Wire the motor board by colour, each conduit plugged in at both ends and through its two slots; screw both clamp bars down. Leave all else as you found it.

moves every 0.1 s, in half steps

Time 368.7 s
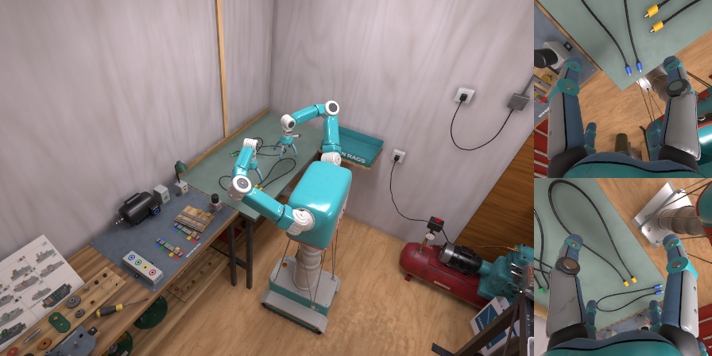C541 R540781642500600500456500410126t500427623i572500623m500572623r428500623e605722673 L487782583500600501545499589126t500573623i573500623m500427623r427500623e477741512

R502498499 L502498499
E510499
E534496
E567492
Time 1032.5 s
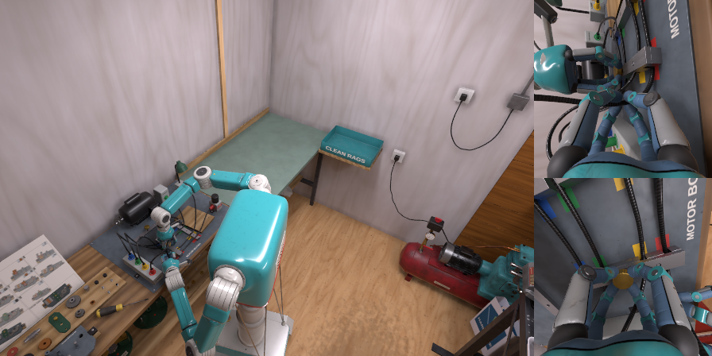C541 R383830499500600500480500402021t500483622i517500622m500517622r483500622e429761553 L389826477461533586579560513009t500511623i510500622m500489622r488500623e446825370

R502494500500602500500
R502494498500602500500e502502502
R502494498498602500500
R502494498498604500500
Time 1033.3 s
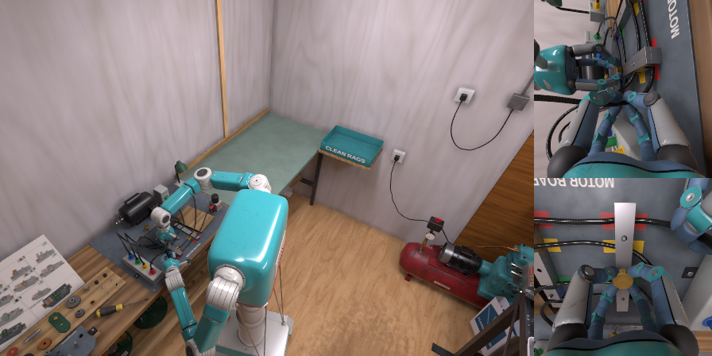C541 R383830499500600500403500477021t500483622i517500622m500517622r483500622e429763553 L389826477461533586579560513009t500511623i510500622m500489622r488500623e446825370

Rt500520488i472501481m500472481r529501480
Rt500517491i476501486m500476486r524501486
Rt500506497i491500496m500491496r509500496
R502496498t500499500i501500500m500501500r499500500
Rt500498500i502500500m500502500r498500500
Rt500497500i503500500m500503500r497500500
Rt500496500i504500500m500504500r497500500
Rt500495500i505500500m500505500r495500500
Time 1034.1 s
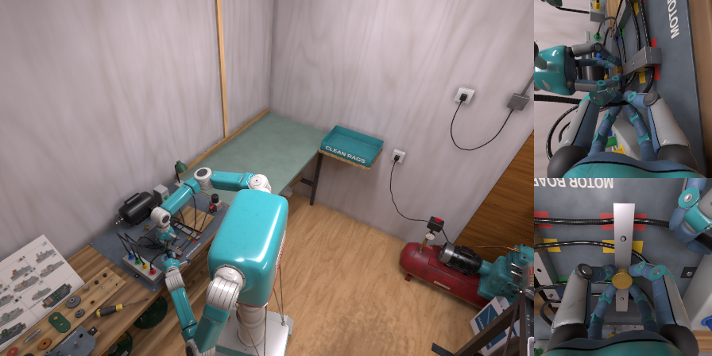C541 R383830498500600500403500477028t500479622i520500623m500521623r479500623e429763553 L389826476461533586579560513009t500511623i510500622m500489622r488500623e446825370

Ri505500500
Rm500503500
Rt500499500
R502496502500498500500t500499500
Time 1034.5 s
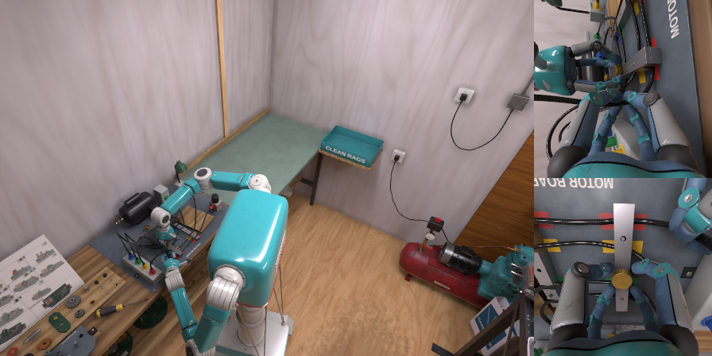C541 R383830498500600500403500477036t500475622i525500623m500525623r475500623e429763553 L389826476461533586579560513009t500511623i510500622m500489622r488500623e446825370

R502492502500486500500t500499500
R500488500500468500500t500499501
R500490500500438502500m500501500
R502494500500410502500
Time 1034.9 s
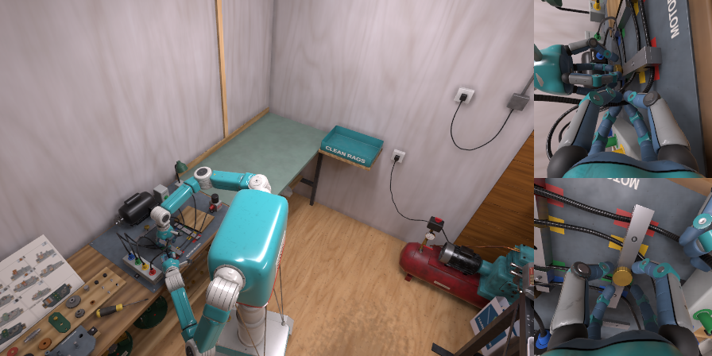C541 R383829498500600500417500444038t500474623i525500623m500525623r475500623e429762553 L389826476461533586579560513009t500511623i510500622m500489622r488500623e446825370

R502496500500396500500
R502496500500394500500e498486500
R502498500500394500500
R502498500500394500500
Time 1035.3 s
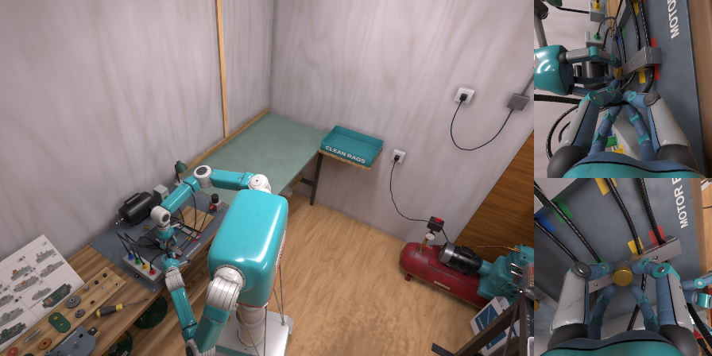C541 R384829498500600499482500402038t500474623i525500623m500526623r475500623e429760553 L389826476461533586579560513009t500511623i510500622m500489622r488500623e446825370

R502498500500394502500
R500496500500392502500
R500496500502394500500
R502498498502394500500e497490495
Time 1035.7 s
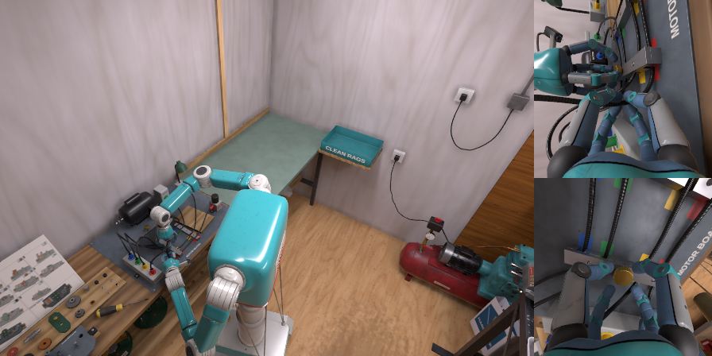C541 R383829499501600500559500419038t500474623i525500623m500526623r475500623e428760553 L389826477461533586579560513009t500511623i510500622m500489622r488500623e446825370

R502498498500392502500
R502496500500392502500
R502498502500394500500
R502498500500394500500
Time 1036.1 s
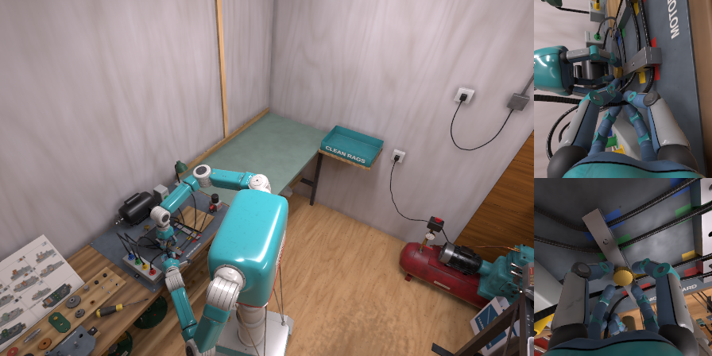C541 R383829499501600500599499487038t500474623i525500623m500526623r475500623e428759553 L389826477461533586579560513009t500511623i510500622m500489622r488500623e446825370

R502498500500394500500e497494496
R502498500500398502500t500505500i497500500m500497500r504500500
R502502500500424502500i491500500m500490500r505500500
R502506500500452500500t500505500
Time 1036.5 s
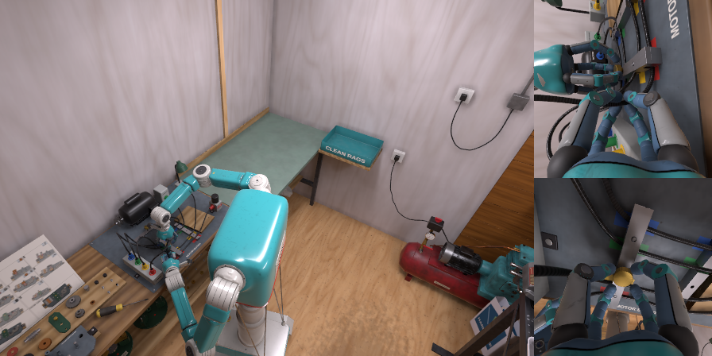C541 R384829498500600500589500546033t500477623i523500623m500524623r477500623e428758553 L389826477461533586579560513009t500511623i510500622m500489622r488500623e446825370

R500504500500476500500t500505500i496500500m500496500r505500500
Rt500505500i499500500m500496500r505500500
Rt500501499i498500499m500498499r501500499
Rt500510495i483500492m500483492r515500493
R502498500500508500500t500517490i474500485m500473484r524500485
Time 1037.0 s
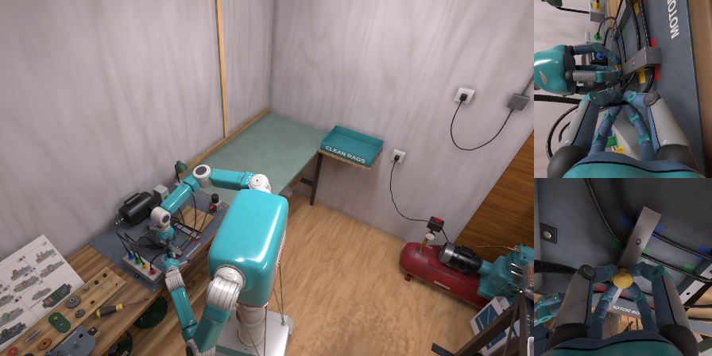C541 R383830499500600500583500556025t500481623i519500623m500519623r480500623e428759552 L389826476461533586579560513009t500511623i510500622m500489622r488500623e446825370

R502498498500544500500t500518490i474500484r524500485
R502498498500582500500i474500484m500473483r525500485e500498500
R502496498500598500500t500517490
R502496498500602500500t500521487i470500479m500469478r529500481
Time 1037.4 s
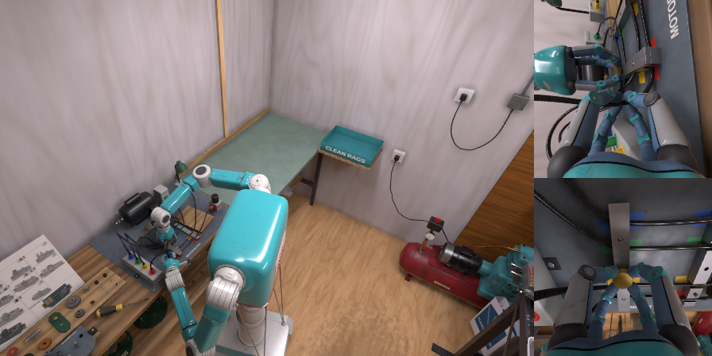C541 R384830499500600501600500508021t500482622i517500622m500517622r482500622e428759552 L389826476461533586579560513009t500511623i510500622m500489622r488500623e446826370

R502496498498602500500t500518489i473500482m500472482r525500484
R502496498498602500500t500521487i469500478m500468477r529500480
R502496498500602500500t500524484i466500474m500465473r532500476e500502498
R500496498500602500500t500523485i467500475m500466474r532500477
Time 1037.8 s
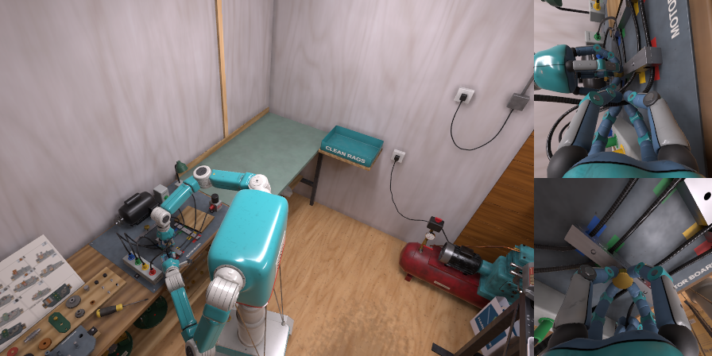C541 R384830499500600500582500443021t500483622i517500622m500517622r483500622e428760553 L389826477461533586579560513009t500511623i510500622m500489622r488500623e446825370

R500496500498602500500t500519489i472500481m500471480r526500483
R502496500498604500500t500521487i468500478m500468477r530500480
R502496500500604500500i469500479m500469478r529500481e500502500
R500496500500602500500t500519489i471500481m500471480r527500483
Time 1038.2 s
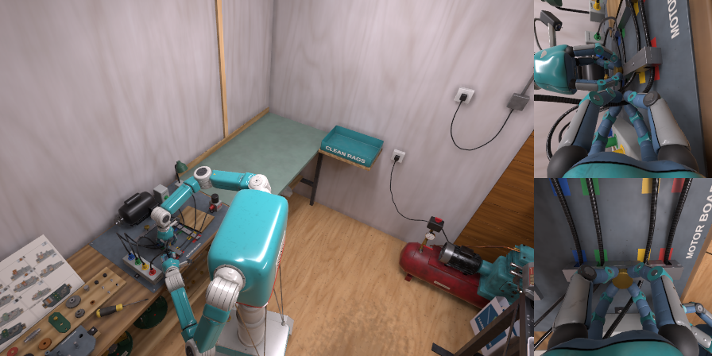C541 R384830498500600500509500400020t500483622i517500622m500517622r483500622e429761553 L389826477461533586579560513009t500511623i510500622m500489622r488500623e446825370

R500496500500602500500
R502496500500604500500t500520488i470500479m500469478r528500481
R500496500500604500500t500523486i467500476m500466475r531500478e500504498
R502496500498604500500t500525484i464500472m500464471r534500474
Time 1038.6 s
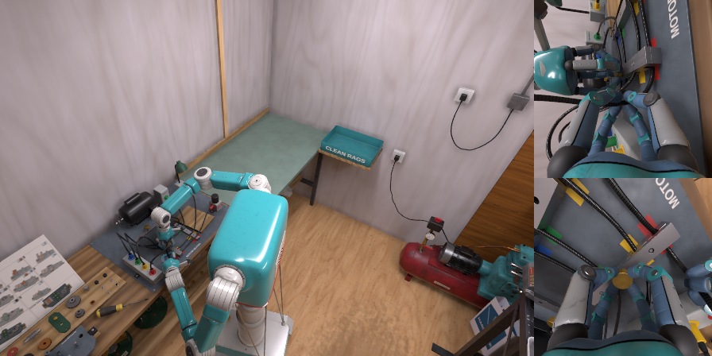C541 R383830498500600500445500417020t500483622i517500622m500517622r483500622e429763553 L389826477461533586579560513009t500511623i510500622m500489622r488500623e446825370

R502496500498604500500t500526482i463500470m500462469r535500472
R502496500500596498500
R502496500500560500500m500463469
R502496500500522500500
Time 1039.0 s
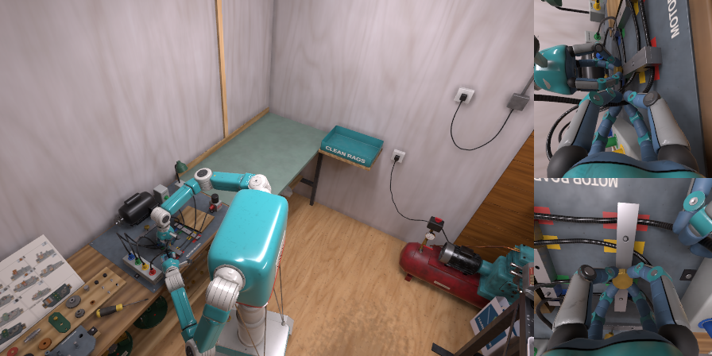C541 R383830498500600500403500475020t500483622i516500622m500517622r483500622e429765553 L389826476461533586579560513009t500511623i510500622m500489622r488500623e446825370

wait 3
Rm500462468
hold
hold
Rt500514493i478500488m500478487r521500489
R502496500500498500500t500501500i499500500m500499500r501500500
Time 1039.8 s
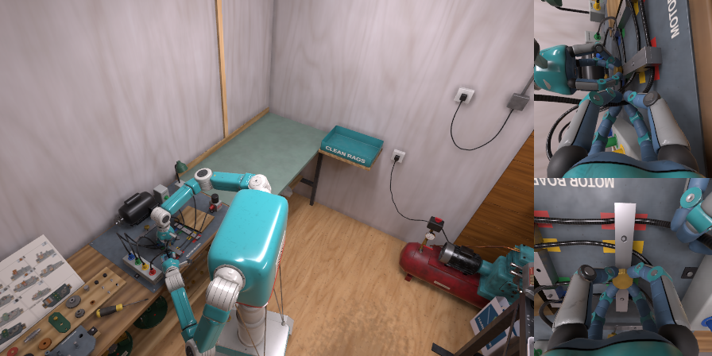C541 R383830498500600500403500476021t500483622i517500622m500517622r482500622e429765553 L389826477461533586579560513009t500511623i510500622m500489622r488500623e446825370

R502492500500486500500t500498500i501500500m500501500r499500500
R502488500500468500500t500497500i502500500m500502500r498500500e498486502
R502488500500438502500t500497499i503500499m500503499r497500499e499482504
R502492500500410502500t500497499i503500499m500503499r497500499
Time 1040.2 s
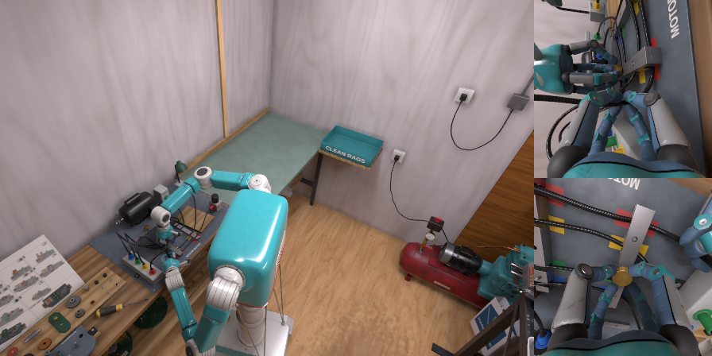C541 R383829498500600500417499444027t500479622i520500622m500520622r480500622e429762553 L389826476461533586579560513009t500511623i510500622m500489622r488500623e446825370

R502498500500396500500t500498500i504500500m500505500r497500500
R502498500500394500500t500497501i504500501r497500501
R502498500500394500500i504500501m500504501r497500501
R502496500502394502500t500497501e498490498
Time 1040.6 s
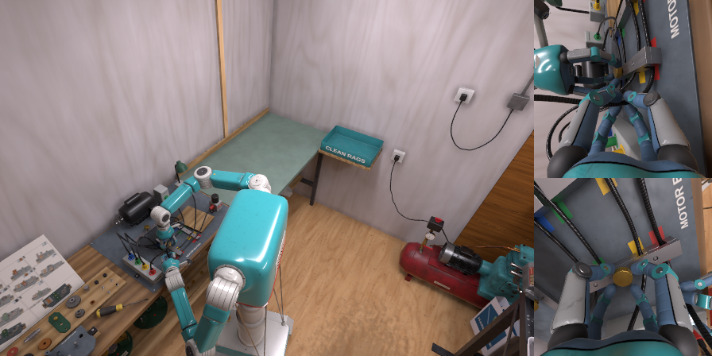C541 R384829499500600499483499401035t500476623i524500623m500524623r476500622e429762553 L389826477461533586579560513009t500511623i510500622m500489622r488500623e446825370

R502496500500394502500r498500501
R500498500500394500500
R500498500500394500500
R502498500500394502500e498490498
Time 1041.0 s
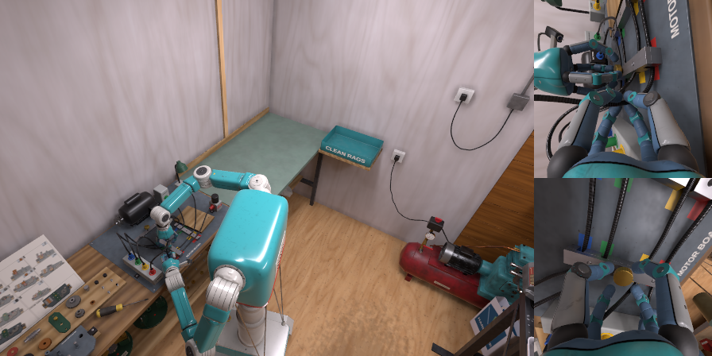C541 R383829499501600499551499414037t500475623i525500623m500525623r475500623e429761553 L389826477461533586579560513009t500511623i510500622m500489622r488500623e446825370

R502498500500394502500
R502496500502394500500
R502496498502394500500
R502498498500394502500
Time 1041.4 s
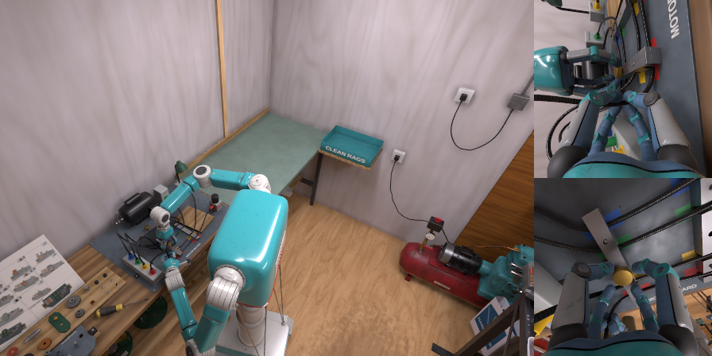C541 R383829498501600500599499487037t500475623i525500623m500525623r475500623e428759553 L389826477461533586579560513009t500511623i510500622m500489622r488500623e446825370

R502498500500394502500e500492502
R502498502500398500500t500504500i496500500m500496500r505500500
R500502500500422500500m500495500
R502508500500452500500t500505500i495500500m500495500r506500500
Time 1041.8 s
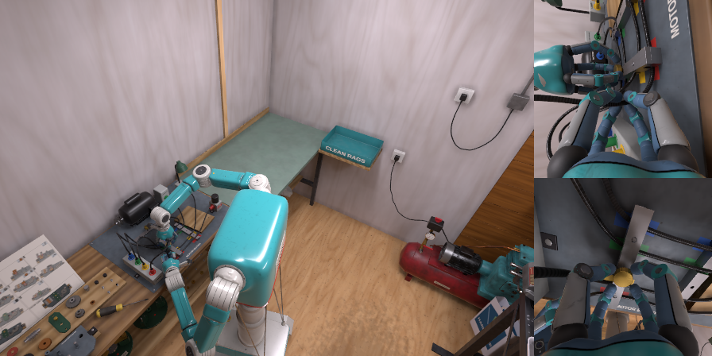C541 R383829499500600500588500547032t500477623i523500623m500523623r477500623e428758552 L389826477461533586579560513009t500511623i510500622m500489622r488500623e446825370

R502506500500478500500t500505500i495500500m500495500r506500500
Rt500505500i495500500m500495500r505500500
R502496500500498500500t500501500i499500500m500499500r502500499
R502496500t500509495i486500493m500485493r516500492
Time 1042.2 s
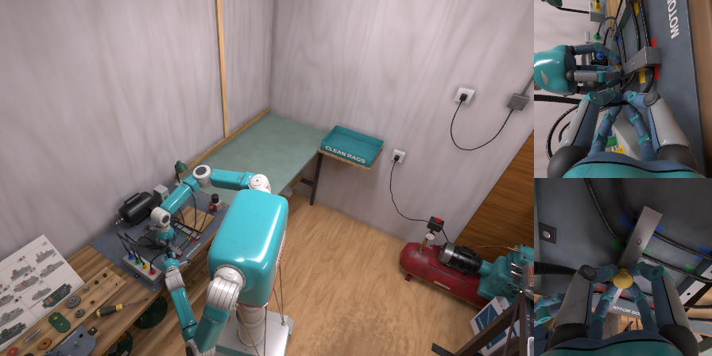C541 R383830499500600500583499556025t500481623i520500623m500519624r481500624e428759552 L389826476461533586579560513009t500511623i510500622m500489622r488500623e446825370

Rt500517490i475500485m500475485r526500484
R502498500500508500500t500518490i474500484m500474484r527500483
R502496500500544500500
R500496500500582500500t500517490i475500484m500475484r526500483
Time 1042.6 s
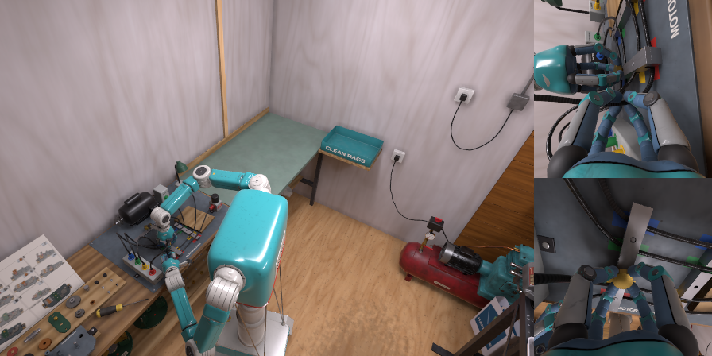C541 R384831498501600500590499544021t500482622i518500622m500517622r483500622e428759552 L389826476461533586579560513009t500511623i510500622m500489622r488500623e446825370

R500496500500600500500t500520487i471500480m500471480r530500479e500498500
R502496500500598500500t500522486i468500477m500468477r533500476
R502496500500576500500t500525483i465500472m500464472r537500471
R502494500500550500500t500526482i464500471m500464470r537500469
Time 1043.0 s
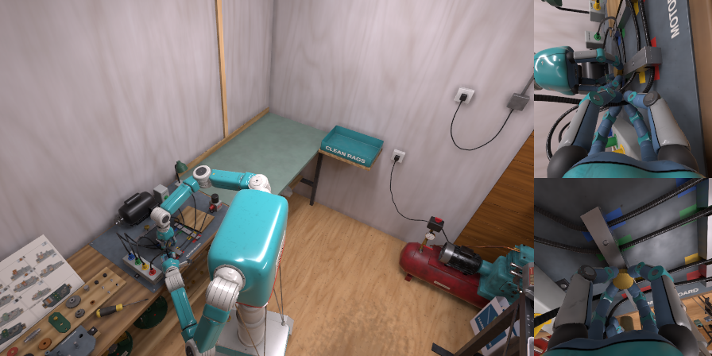C541 R383831498501600500597499476020t500483622i517500622m500517622r483500622e428760552 L389826477461533586579560513009t500511623i510500622m500489622r488500623e446825370

R502496500500480500500
hold
hold
hold
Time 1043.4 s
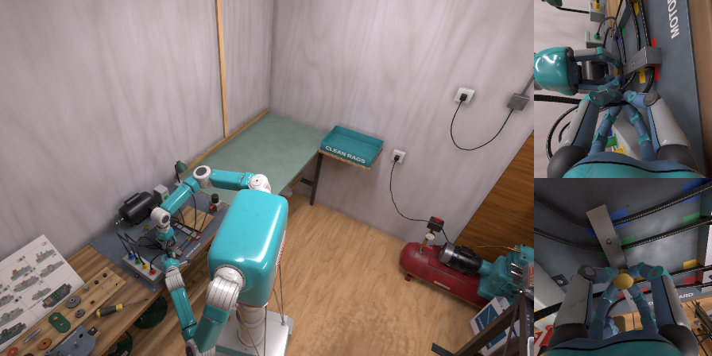C541 R383831498501600500599499488020t500483622i517500622m500517622r483500622e428760552 L389826477461533586579560513009t500511623i510500622m500489622r488500623e446825370

hold
R502496500500508500500
R502496500500516500500
R502496500500518500500t500524484i466500474m500466474r535500473
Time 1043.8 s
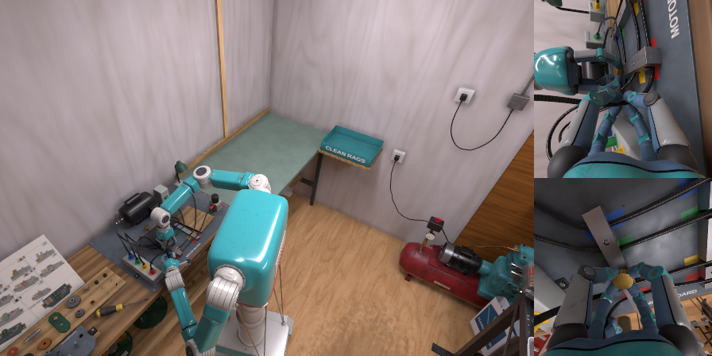C541 R383831498501600500598499480020t500483622i517500622m500517622r483500622e428760553 L389826477461533586579560513009t500511623i510500622m500489622r488500623e446825370

R502496500500518500500t500525483i465500472m500465472r536500471
R502496500500520500500t500526482i464500470m500464470r537500469
R502496500500520500500
R502496500500500500500
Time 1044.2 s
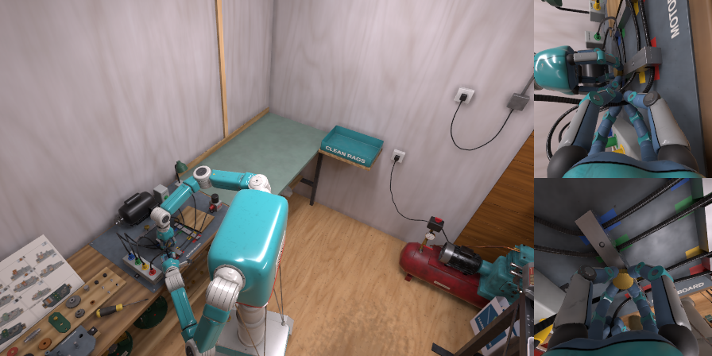C541 R383831498501600500596499470020t500483622i517500622m500517622r483500622e428761553 L389826477461533586579560513009t500511623i510500622m500489622r488500623e446825370

hold
hold
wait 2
Rt500525483i465500472m500465472r536500471
R502496500500498500500t500513493i481500489m500480489r520500489 L502494500
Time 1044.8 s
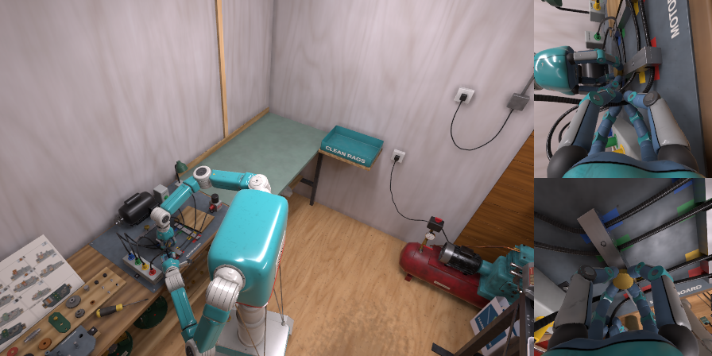C541 R383831498501600500597499474020t500483622i517500622m500517622r483500622e428761553 L389826477461533586579560513009t500511623i510500622m500489622r488500623e446825370

R502494500500494500500t500499500i499500500m500499500r501500500 L500490500
R502486500500496500500t500498500i501500500m500501500r499500500 L500490500
R502478500t500497500i502500500m500503500r498500500 L500490500i487500493r514500492
R502462500500500502500t500497499i503500499m500503499r497500499 Lt500494496i492500495m500508495r509500494
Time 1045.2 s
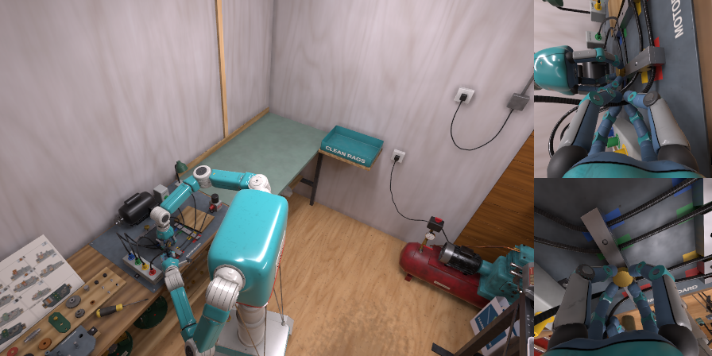C541 R383829498501600500597499477025t500480622i519500622m500519623r481500623e428759553 L389825477461533586579560513009t500511623i510500622m500489622r488500623e445825370

R502454502t500500499i500500499m500501500r499500500 L502494500t500503499i502500499m500499499r500500498
R502452508t500491501i510500501m500510501r489500501 L504496497t500508500i508500501m500492501r493500500
R501452516t500491502i511500502m500511501r489500501 L505494493t500509501i510500502m500491502r492500501
R501458533t500491501i510500501 L507494486t500510501i511500502m500490502r491500501
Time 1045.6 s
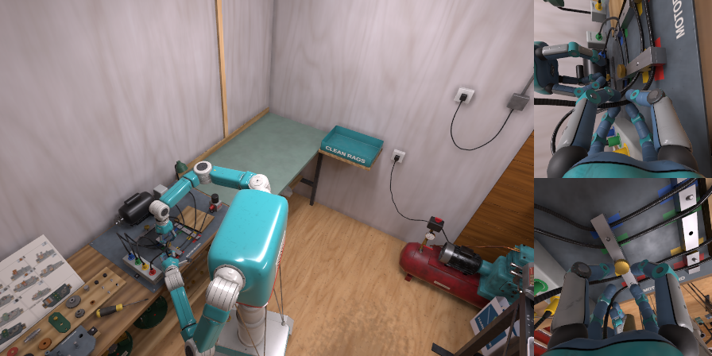C541 R383819500500600500597500477038t500474622i525500622m500526623r474500623e429754556 L389824476461533586579560513019t500516623i515500622m500484622r484500622e445825370

R501470543t500495501 L510492481t500505500i506500501r495500501
R502482530i503500500 L515490474t500501500i502500500m500498500r498500500
L517488466t500499500
Rm500501500r499500500 L519486455i499500500m500501500r501500500
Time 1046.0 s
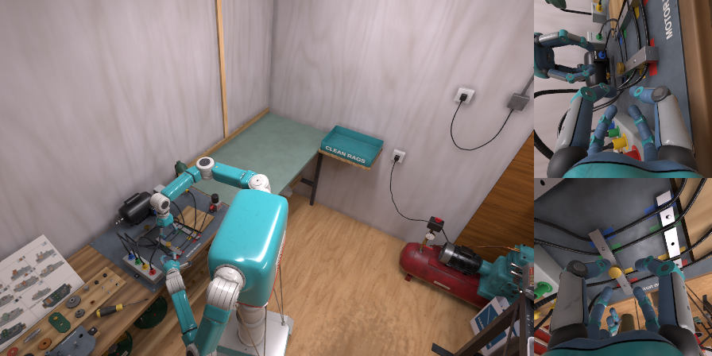C541 R383815507500600500597500477049t500469623i531500623m500531623r469500623e431752560 L392823471461533586579560513028t500521623i521500623m500479623r480500623e448824364

L522486450
L525486452m500501500
L524486456
L514490470
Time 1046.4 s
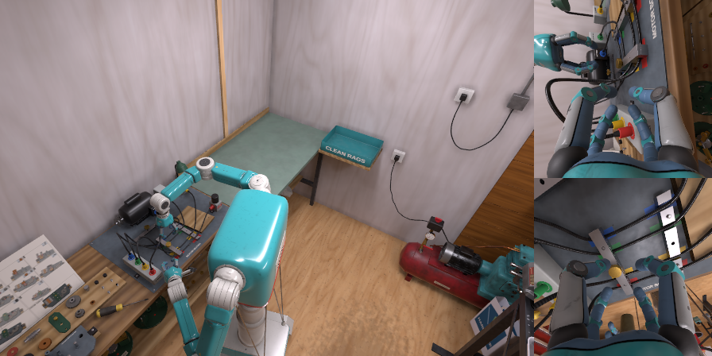C541 R384815506500600500597500477049t500469623i531500623m500532623r468500624e431752560 L397820460461533586579560513027t500520623i520500623m500480623r480500623e452821353

hold
L502498498
hold
hold
hold
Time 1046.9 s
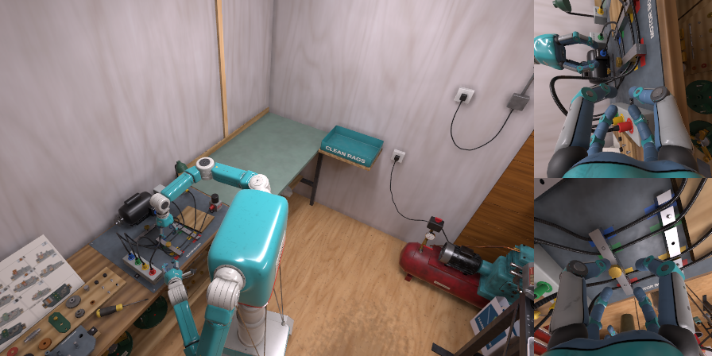C541 R383815506500600500597500477049t500469623i531500623m500532623r468500624e431752560 L397820459461533586579560513027t500520623i520500623m500480623r480500623e453820352

R502498502 L500498502 B500500501
R503498504 L501498504 B500500503
R503498505500502500500 L501498506500502500500 B500500507
R506496507 L501498506 B500500512
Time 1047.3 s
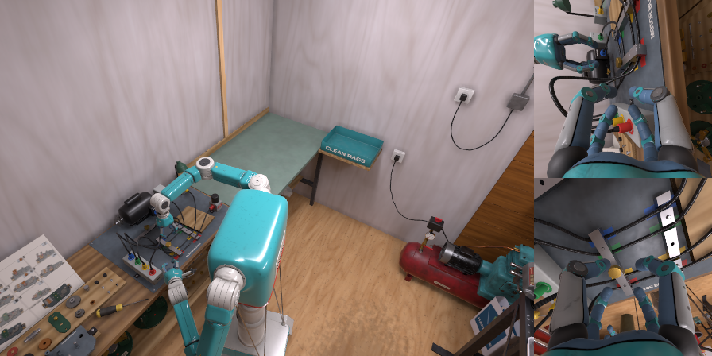C541 R383815507500600500597500477049t500469623i531500623m500532623r468500624e431752560 L397820459461533586579559513027t500520623i520500623m500480623r480500623e453821352

R507496507500502500500 L503498505500502500500 B500500516
R508496511500504500500 L504496509500504500500 B500501519
R509498517500504500500 L502496514500506500500 B500502520
R511498520500506500500 L501498518500506500500 B500502521
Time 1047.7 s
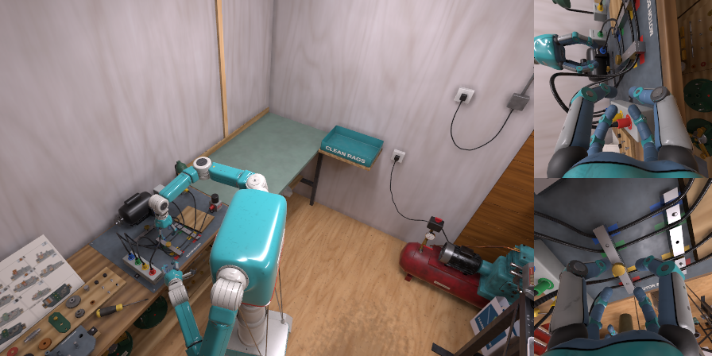C541 R382815504500600500598500480049t500469623i531500623m500532623r468500624e427752560 L397820457460533585579559514027t500520623i520500623m500480623r480500623e456820352

R514498524500508500500 L501498520500506500500 B500503522
R516496526500508500500e511492523 L501496522500508502500 B500504522
R515496526500508500500e513490525 L501496524500508500500 B500505522
R515496527500508500500 L502496524500508500500 B500506521
